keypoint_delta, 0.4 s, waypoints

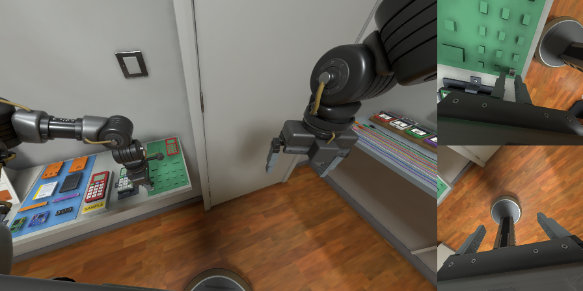R 180 275 208, 0 100 0, 100 0 -7, 110. L -300 555 337, 0 100 0, 34 0 -94, 20. Camera 595, 0 69 72, 100 0 0

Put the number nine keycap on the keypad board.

R499500500 L504507498501501499501501499
